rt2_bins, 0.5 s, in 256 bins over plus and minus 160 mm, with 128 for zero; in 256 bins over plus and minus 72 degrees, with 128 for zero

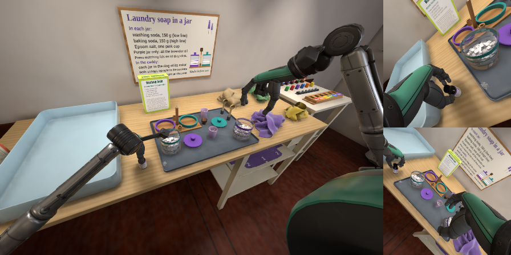R 398 -392 290, 0 0 -100, 97 26 0, 59, tips 15 12 124, 24 85 126, 6 85 125, -10 40 66, -21 39 59. L 517 -10 66, -1 0 -100, -100 1 1, 32, tips 15 -23 124, 24 -70 125, 6 -70 125, -10 -41 62, -22 -40 56. Base. Head -24 33. Camera 137 -36 505, 69 -34 -64, -40 -91 5

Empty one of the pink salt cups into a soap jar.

0 158 126 88 153 123 92 89 128 121 128 128 130 127 128 130 128 128 129 129 128 127 129 126 138 162 128 128 128 170 128 128 128 128 128 128 129 128 129 128 128 130 129 128 129 128 128 128 128 128
